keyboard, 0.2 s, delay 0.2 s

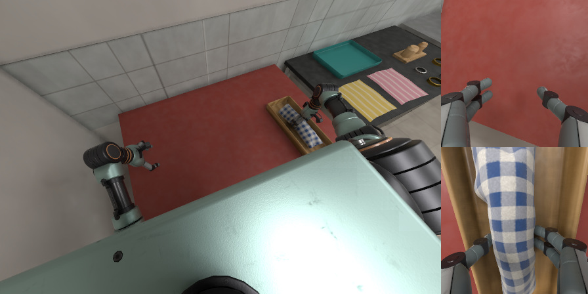R 458 699 507, 0 100 0, -91 0 -41, 63, tips 0 -41 146, 12 38 147, -12 38 147. L -311 616 266, 16 91 39, 51 26 -82, 74, tips 0 46 146, 12 -45 147, -12 -45 147. Base. Camera 743, 0 89 45, 100 0 0

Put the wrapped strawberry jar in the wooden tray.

R> a8 r32 w1 z7 thumb 0 1 0 index 0 -3 0 middle 0 -2 0
